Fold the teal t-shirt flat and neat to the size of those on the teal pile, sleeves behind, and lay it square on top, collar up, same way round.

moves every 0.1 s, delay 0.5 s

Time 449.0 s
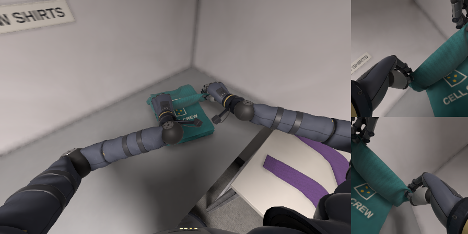C548 R535604379479574564452435559000t523547621i520562627m505556625r487550621l472552609e623570290 L486604361476574563512566426000t516457622i521442627m502444626r487451622l473451610e423601291 E491549

R503508491 L503509491
R503510490 L503510489
R503511489 L503511488
R504512488 L503512488501500501500
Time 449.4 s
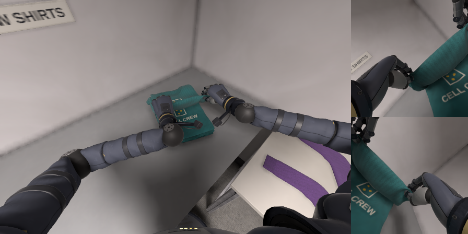C548 R536606377479574564452435559000t523547621i520562627m505556625r487550621l472552609e624570289 L486606359476574563512566426000t516457622i521442627m502444626r487451622l473451610e423602291 E491549

R504511488 L504511489
R503511489 L504511489
R503511490501500500500 L503511490
R504511490e502500495 L502511490
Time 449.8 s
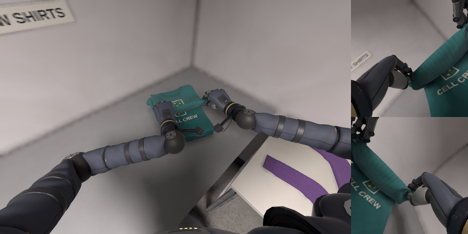C548 R537610373479574564452435559000t523547621i520562627m505556625r487550621l472552609e625572286 L487610355476574563512566426000t516457622i521442627m502444626r487451622l473451610e424604289 E491549

R504510491 L502511490
R503510491 L503510491e501504497
R502510491 L503510491e501503498
R502510491 L502510492501500500500
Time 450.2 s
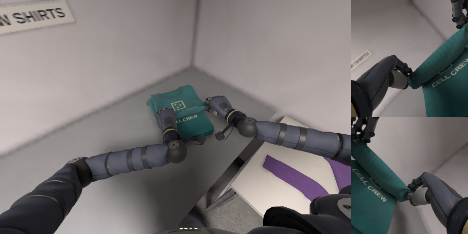C548 R539615368479574565452435559000t523547621i520562627m505556625r487550621l472552609e627573282 L489615350476573563511567427000t516457622i521442627m502444626r487451622l473451610e424607287 E491549

R503509492 L502510492
R503509492501500500500 L502509492
R502509492 L502508492
R502509493 L502509492
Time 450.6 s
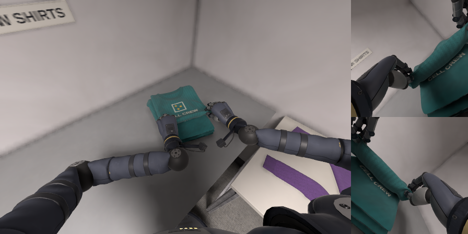C548 R540620364479573565452435558000t523547621i520562627m505556625r487550621l472552609e628573280 L491620346476573564511567427000t516457622i521442627m502444626r487451622l473451610e425609284 E491549

R502508493500500501500 L502509493501499501500
R502507494 L502507494
R502507495 L501506495e501507493
R502505496501500500500 L501506496e500509490
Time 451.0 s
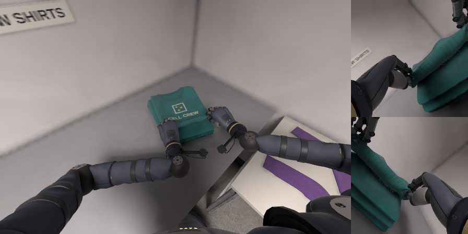C548 R542624360479573566452434558000t523547621i520562627m505556625r487550621l472552609e628574278 L492624343476573564511568427000t516457622i521442627m502444626r487451622l473451610e426611283 E491549

R501504497 L500504497e501508491
R501503498 L500503497
R501502498
L501501499
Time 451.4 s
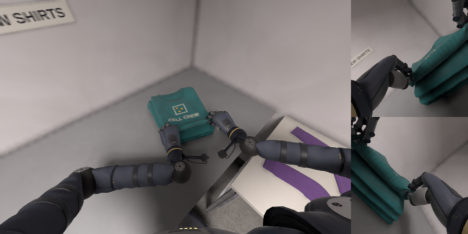C548 R542628358479572566452434557000t523547621i520562627m505556625r487550621l472552609e629576277 L492627340474572565511569428000t516457622i521442627m502444626r487451623l473451610e427613281 E491549

R500500500
hold
hold
hold
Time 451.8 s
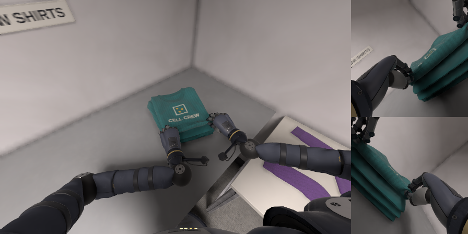C548 R543629357479572566452433557000t523547621i520562627m505556625r487550621l472552609e629576276 L493629339474572565511569428000t516457622i521442627m502444626r487451623l473451610e428616277 E491549

R500501499 L499501499
R500502498 L500502498
R501502498 L500502497501501499500
R501501498t498527484 L500502497t504467481
Rt496519490i500477491m500492496r500501501l500502500 L500501498t502475488i499522491m502510495r500499499l499498500
R500500498t494501500i501488496m499499499r500506501l500507501 L500500498t500493498i500510496m502503498r500494500l500494500
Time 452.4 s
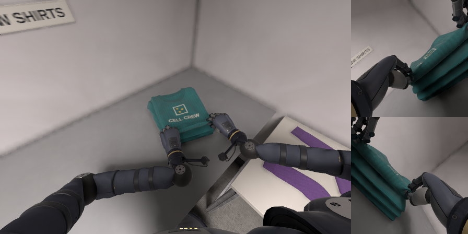C548 R543630357479572566452433557000t523547621i520562627m505556625r487550621l472552609e629576276 L493629339474572565511569428000t516457622i521442627m502444626r487451623l473451610e428616277 E491549

R501500498t492489503i501496498m499503500r501509500l501507500 L501500498t499507501i499500498m502497499r501494498l499486501
R501500498t491487503i500497498m499504499r501508500l501507500 L501500498t498507501i498500498m501499499r500492499l500493500
Rt492486502i500501498m500506499r500507500l500507500 Lt497511501i499495498m500495499r500490499l499491500
R500499499t495490501m500504500 L500499498i500496499m500496499l501496499
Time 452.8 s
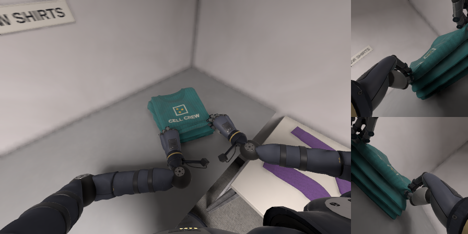C548 R543630356479572566452433557000t523547621i520562627m505556625r487550621l472552609e629576276 L493630338476572565511569429000t516457622i521442627m502444626r487451623l473451610e427617276 E491549

R500499498t499493500i500505500m500505500r500505500l500506500 Lt498510500i500492499m500493499r500493501l501494499
Rt501497500i500505501r500505500l500505500 L500500499t500504500i500496501m500496500l501495499
R500500498t502498500i500505501m500504500r500505500l500505500 L500500498t501503500i500495501m500496501r500495500l500494500
R500500498t501498500i500505500m500504500r500505500l500505500 Lt501503500i500496501m500495501r500495500l500493500
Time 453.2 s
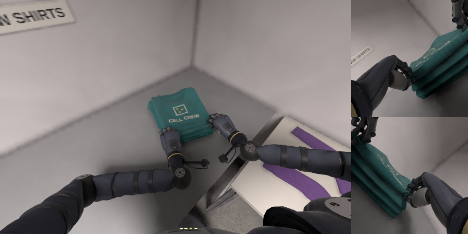C548 R543630355479572566452433557008t516536624i521559625m504559625r488559622l473560609e629576275 L493630337476572565511569429008t516464624i521442625m504441626r488443621l472440610e427617276 E491549

R501499498t501496500i500505500m500505500r500505500l500505500 L501499498i500496500r500495500
R501499498t500497500r500503500 Lm500497500e502504495
R500499498t500495500i500504500m500504500r500504500l500504500 L501499498t500504500i500496500m500496500r500496500l500496500
R500499498i500503500m500503500r500503500l500504500 L501500498
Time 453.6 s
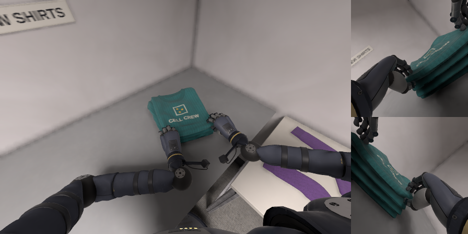C548 R543630355479572566452433557022t514527624i521565625m504565625r488565622l473567609e629576275 L493630337476572565511569429024t514474624i521434625m504435625r488435622l473434609e428617276 E491549

R501500498t500495500i500505500m500505500r500505500l500505500 L501500498t500505500i500495500m500495500r500495500l500495500
R501500497 L500499497t500503500i500497500m500497500r500497500l500497500
R501499496499500499500t500497500r500503500 L501498496499500500500t500503500i500497500r500497500l500497500e501503495
R501498495t500498500i500502500m500502500l500502500 L501499495t500502500m500498500r500498500e503506492
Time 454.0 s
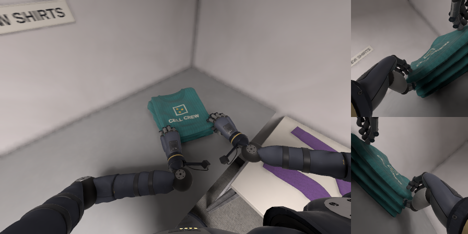C548 R544630354479572566452433557031t515524624i521570625m504570625r487570622l473572609e629575275 L494630336475572565511569428031t515476624i521430625m504430626r488430622l473428609e428618275 E491549

R502498494499500499500l500501500 L502498494499500499500e504507491
R503498493498500500500t500499500r500501500l500501500 L503498493498500499500t500502500i500499500r500499500l500499500e504507491
R503497492498500500500 L503497492e504506491
R502497492498500499500t500499500i500501500m500501500r500501500l500501500 L502497491498500500500i500499500m500499500r500499500l500499500e504506491
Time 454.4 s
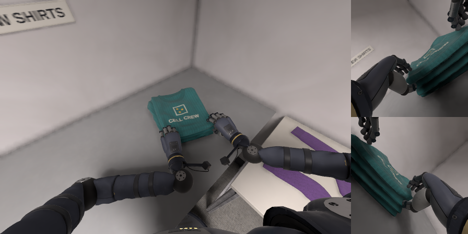C548 R544630353479572566452433557041t515519624i521575625m504575625r487575622l472578609e630575274 L494630335476572565511569428041t515481624i521425625m504425626r487425622l473423609e428619274 E491549

R502497492 L502496492498500499500
R502496493498500500500i499500500m500500501 L502496494498500499500m500500499
R502495494497500499500i500499500m500499500 L502495495498500499500e504503496
R502494496497500499500t500501500i500499500m501500500r500499500l500499500 L502495495497500499500t500498500i500501500m500501500r500501500l500501500e505504494
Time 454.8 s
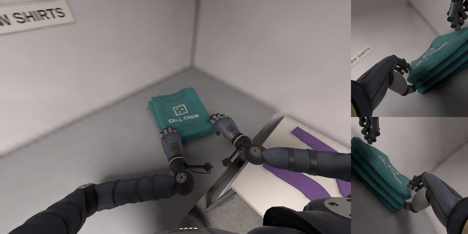C548 R545629350480574565452435559044t515518624i521576625m504577625r487577622l472579609e631573273 L495629332476574563512567427044t515483624i521424625m504423626r487423622l472421609e430622270 E491549

R501493496497500499500m500499500 L501494495496500499500t500499500e505503496
R501492496496500498500r500498500l500498500 L501492496496500499500m500499500r500502500l500502500
R501491496496500498500t501505500i500497500m500498500 L501491497497500499500t501495500i500503500m500501500l500501500
R501490497496500499500t500502500i500498500m500498500 L501490497497500499500t500499500i500501500r500502500l500501500e507503495
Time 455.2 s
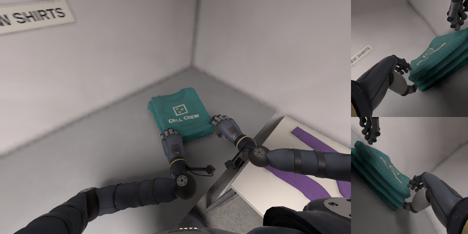C548 R546628346480576562451437561045t515517624i521577625m504577625r487577622l472579609e632570271 L496627329477576561512565425045t515483624i521423625m504423625r487422622l472421609e432623268 E491549

R501489498496500499500t501505500i500497500l500499500 L501489497496500499500t500495500i500503500m500502500r500501500l500501500e509505493
R501489497497500499500t500499500i500500501 L501490497496500499500t500501500i500501500e509504494
R500493498i500501500 L500493498498500499500i501500500m500501500e505502497
Ri500501500 Li500499500
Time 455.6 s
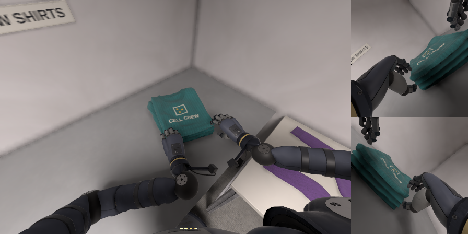C548 R547625344482580558449442564043t515518624i521576625m504576625r487576622l472578609e633566270 L497625327479579557513560421044t515482624i521424625m504423625r487424622l472422609e434625266 E491549

hold
hold
hold
hold
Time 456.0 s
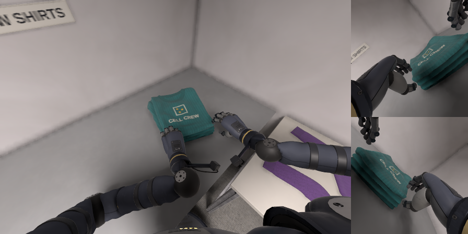C548 R548620343484583554449446567038t515521624i521574626m504574625r487575622l472577609e634562268 L497620325480583553514556418038t515479624i521427625m504425625r487425622l472423609e437626264 E491549

hold
L500501501
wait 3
R501497501499500500500 L497498500500501500500m500501500
R502495502498499500500t500499500m500501500l500501500 L493496501499503499500t500499500i500501500m500501500r500501500l500501500
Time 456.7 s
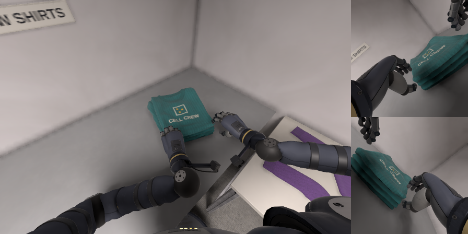C548 R548620343484582554449446567040t515519624i521575626m504574625r487575622l472577609e635561268 L497620325480583553514556418040t515481624i521426625m504425625r487425622l472423609e438626264 E491549

R503493503497498500500 L489495503498505499500
R505491504496498500500t500498500i500501500r500501500 L485494504498507499500r500502500l500502500
R506488505495498500500m500501500l500501500 L482493505497509499500t500495499i500503500m500501500
R506486507494498500500t500498500i500502500m500502500r500502500l500502500 L479492507497510498500t500498500i500502500m500502500r500502500l500502500
